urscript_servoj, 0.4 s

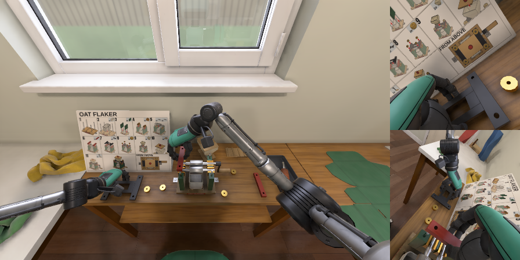R joints 44 14 -42 99 63 -88 -33, 418 55 180, 0 0 -100, 0 100 0, 14, tips 15 30 124, 24 60 125, 6 59 125, -10 43 56, -22 41 51. L joints 43 85 -83 122 13 -38 79, 378 318 21, 3 -1 -100, -100 0 -3, 48, tips 14 -15 124, 24 -79 126, 6 -79 126, -10 -43 56, -22 -42 51. Torso joints 321. Head 0 38. Camera 110 0 585, 75 0 -66, 0 -100 0
servoj([0.7675, 0.2369, -0.7402, 1.7295, 1.0992, -1.5397, -0.5844]) # right
rq_move(217) # right
set_thumb([0.015, 0.030, 0.124]) # right
set_index([0.024, 0.060, 0.125]) # right
set_middle([0.006, 0.059, 0.125]) # right
set_ring([-0.010, 0.043, 0.056]) # right
set_little([-0.022, 0.041, 0.051]) # right
servoj([0.7513, 1.4832, -1.4532, 2.1351, 0.2281, -0.6628, 1.3860]) # left
rq_move(126) # left
set_thumb([0.014, -0.015, 0.124]) # left
set_index([0.024, -0.079, 0.126]) # left
set_middle([0.006, -0.079, 0.126]) # left
set_ring([-0.010, -0.043, 0.056]) # left
set_little([-0.022, -0.042, 0.051]) # left
set_torso([0.321])
set_head([0.0002, 0.6643])

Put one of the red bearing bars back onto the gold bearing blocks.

servoj([0.7571, 0.2380, -0.7541, 1.7170, 1.0979, -1.5212, -0.6304]) # right
rq_move(254) # right
set_thumb([0.017, 0.056, 0.114]) # right
set_index([0.022, 0.048, 0.120]) # right
set_middle([0.005, 0.046, 0.119]) # right
set_ring([-0.010, 0.042, 0.056]) # right
servoj([0.7515, 1.4835, -1.4531, 2.1360, 0.2282, -0.6634, 1.3859]) # left
rq_move(165) # left
set_thumb([0.016, -0.037, 0.120]) # left
set_index([0.023, -0.068, 0.124]) # left
set_middle([0.005, -0.068, 0.122]) # left
set_little([-0.021, -0.042, 0.051]) # left
set_head([-0.0013, 0.6648])
